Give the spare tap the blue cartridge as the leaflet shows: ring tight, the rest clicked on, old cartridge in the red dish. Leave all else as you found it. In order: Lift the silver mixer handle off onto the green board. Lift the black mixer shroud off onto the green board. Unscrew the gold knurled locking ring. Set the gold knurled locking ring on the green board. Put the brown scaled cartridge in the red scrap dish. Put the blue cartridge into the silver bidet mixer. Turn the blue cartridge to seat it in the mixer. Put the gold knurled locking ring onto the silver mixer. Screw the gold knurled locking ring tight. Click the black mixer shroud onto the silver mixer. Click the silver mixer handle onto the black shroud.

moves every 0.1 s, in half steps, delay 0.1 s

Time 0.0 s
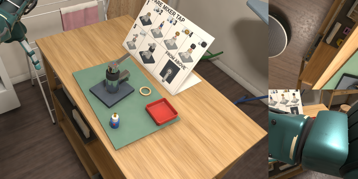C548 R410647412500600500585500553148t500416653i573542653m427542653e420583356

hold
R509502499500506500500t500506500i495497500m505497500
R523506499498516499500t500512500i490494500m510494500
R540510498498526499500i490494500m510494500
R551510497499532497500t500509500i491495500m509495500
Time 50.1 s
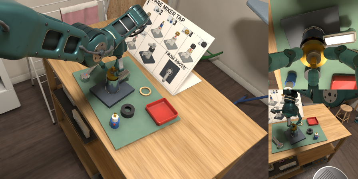C548 R494660420500600500600500505038t500473652i524514652m477513652e478592366

R500502500500522500500
R501500498500528500500m496502500
R500500500502536501500
R500502500500564500500
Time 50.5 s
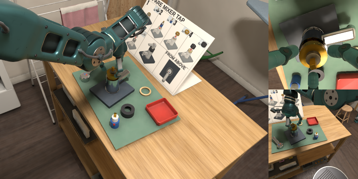C548 R494661421500600500600500492052t500465653i530517653m470517653e478595363

R500502500500596500500
R501500498500612500500
R499500497500614500500
R498500499501614498500
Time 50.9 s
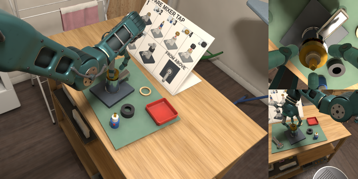C548 R495661421500600499577500436053t500465653i531518653m470517652e473604354

R498502499501610498500
R497516501503584499500
R499530502503554499500
R500526500500526500500
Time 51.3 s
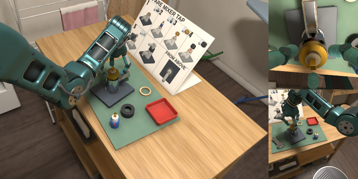C548 R494662421500600500514500401054t500465653i531518653m470517652e465611346

hold
hold
hold
hold
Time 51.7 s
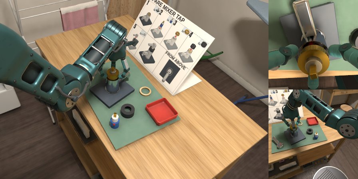C548 R494665421500600500502500400054t500465653i531518653m470517652e464612345

hold
R500500500500502500500t500506500i495497500m504497500
R500500500500504500500
R500500500500502500500t500506500
R500500500500496500500t500501500m501499500
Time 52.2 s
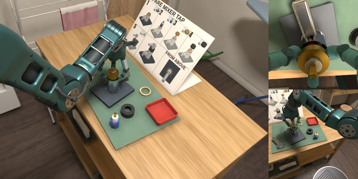C548 R494665421500600500500500400046t500469653i527516653m472516653e463612345

R500500500500488500500t500506498i493496498m507496498
R500500500500474500500t500512495i486492494m514492494
R500500500500440500500t500516493i481489491m519489491
R501500498500406500500t500515494m518490492
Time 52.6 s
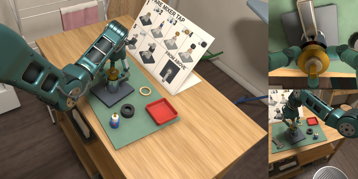C548 R494665421500600500515500401043t500470652i526515652m474515652e464612345

R500498500500388500500
R500498500500386500500
R502498501499386502500
R502498501499386502500
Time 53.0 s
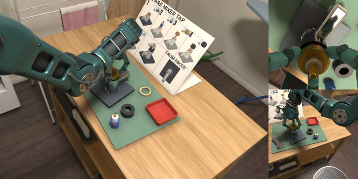C548 R494665420501600500580499440043t500471652i526515652m474515652e472605353

R500498500499388502500
R501498503500396500500
R500496500500428500500
R500494500500468500500
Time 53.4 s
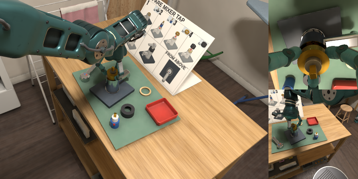C548 R494665421500600500599500513043t500471652i526515652m474515652e479591367

R500494500
R500494500
R500494500
hold
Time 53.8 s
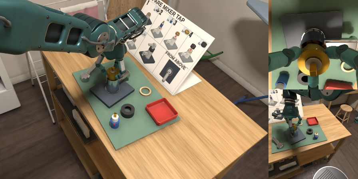C548 R494664421500600500598500520043t500471652i526515652m474515652e480588369

R500500500
hold
hold
R500490500500508500500
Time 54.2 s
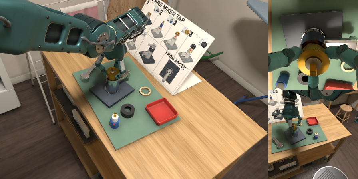C548 R494664421500600500598500519043t500471652i526515652m474515652e479588369

R500480500500518500500
R500470500500528500500
R500462500500534500500
R503458499500536500500
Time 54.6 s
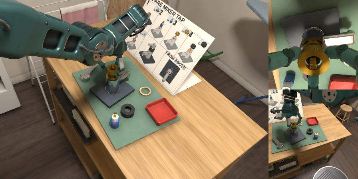C548 R494659421500600500600500505043t500471652i526515652m474515652e478592366

R501458496500536500500
R506464489500538500500
R513474479500538500500
R526488458500536500500
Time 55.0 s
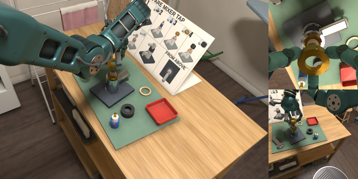C548 R495651419500600500598500478043t500471652i526515652m474515652e477598361

R538504439500534500500
R547520423500530500500
R552530416500526500500
R552536414500522500500
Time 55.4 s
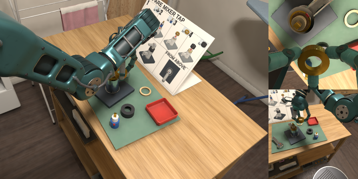C548 R503653406500600500590500456043t500471652i526515652m474515652e477605350

R552540416498518499500
R551544418498514499500
R550548419500510500500
R550550419500504500500
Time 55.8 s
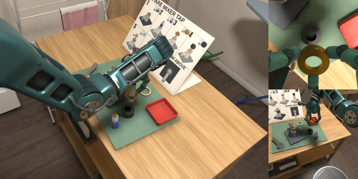C548 R514662388500600500584500445043t500471652i526515652m474515652e478610338

R550552419i483489492m516490493
R549554419498496499500i483489492m516490493
R548556421i483489492m516490493
R547558425498496499500i483489492m516490493
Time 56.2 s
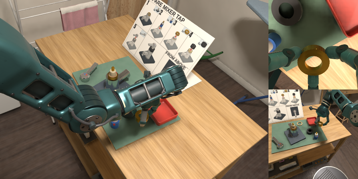C548 R524673371499600500584501445043t500471652i526515652m474515652e481611331

R546560426498494499500i483489492m516490493
R541562435501494498500i483488492m516490493
R533564448501496498500i483488492m516490493
R520556469i483488492m516490493
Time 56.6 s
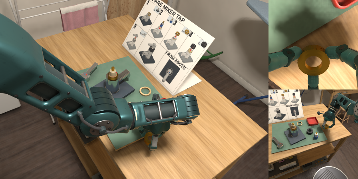C548 R533686357500600501586501448043t500471652i526515652m474515652e489608327

R508540488i483488492m516490493
R501522498i483488492m516490493
R499508502i483488492m516490493
Ri484489493m516490493
